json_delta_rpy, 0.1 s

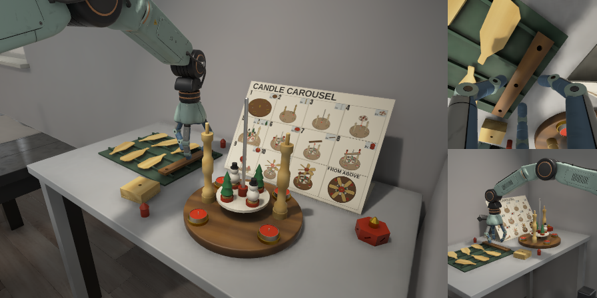R 647 103 55, 0 0 -100, -9 -100 0, 60, tips 0 -38 147, 33 19 146, -33 19 147. Base. Camera 46 -404 399, 77 50 -40, 55 -84 1

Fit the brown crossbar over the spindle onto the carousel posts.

{"arm": {"position": {"x": 0.3, "y": -0.7, "z": -8.8}}}
